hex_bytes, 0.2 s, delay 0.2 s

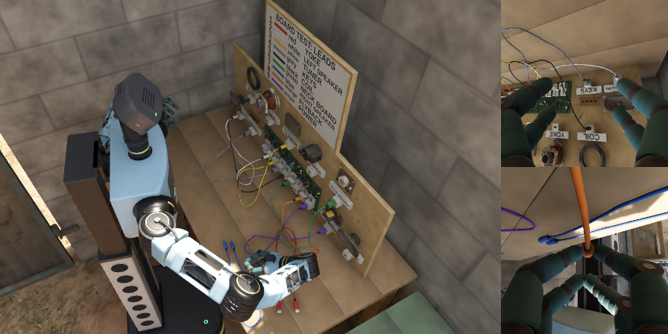R 1 1248 661, -77 56 29, -35 0 -93, 9, tips 18 -9 131, 19 16 131, -19 5 131, -19 -8 131. L -321 1131 1284, 74 67 7, -9 0 100, 65, tips 18 41 131, 19 -41 131, -19 -41 131, -19 41 131. Base. Camera 1318, 0 75 66, 100 0 0

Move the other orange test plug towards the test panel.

7FD8007FB800800800FFF800800800800800800800800800800800800800800800800800800696800800800800800800800800800800800800800800800
